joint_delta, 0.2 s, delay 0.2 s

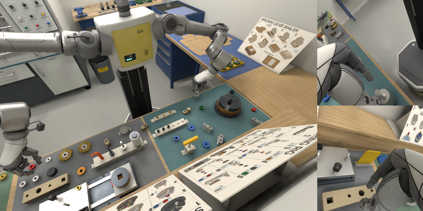R joints 57 112 -76 106 -113 49 -108, 474 -613 170, 0 1 -100, 71 -70 0, 10, tips 16 33 135, 17 71 136, 7 47 81, -11 43 71. L joints 16 73 -22 135 103 -74 -53, 388 277 85, -1 1 -100, 26 97 0, 19, tips 15 -27 134, 16 -76 136, 7 -48 80, -11 -43 71. Torso joints 770. Camera 897 -240 732, -60 27 -75, 47 88 -6

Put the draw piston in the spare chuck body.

R500500500500500500500501t500500500i500500500m500500500r500500500 L491489486488480504486501t500500500i500500500m500501499r500500500
